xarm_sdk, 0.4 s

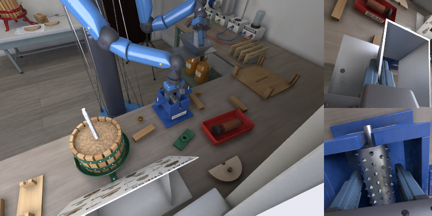R 529 67 91, 0 0 -100, -20 -98 0, 60. L 451 345 286, 59 -40 -70, -20 -91 35, 7. Base. Camera 965 -405 718, -50 46 -74, 66 75 2
right.set_servo_cartesian([529.4, 66.8, 90.7, 179.9, 0.1, -11.6])
right.set_gripper_position(540)
left.set_servo_cartesian([451.3, 344.5, 286.0, 153.3, -38.1, 5.1])
left.set_gripper_position(68)
base.move(0.0, 0.0, 0.0)

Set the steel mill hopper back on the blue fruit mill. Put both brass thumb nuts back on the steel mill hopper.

right.set_servo_cartesian([528.8, 66.5, 107.0, 179.9, 0.0, -11.7])
left.set_servo_cartesian([451.2, 344.0, 287.0, 152.9, -38.0, 5.4])
left.set_gripper_position(4)
base.move(0.0, 0.1, 0.0)
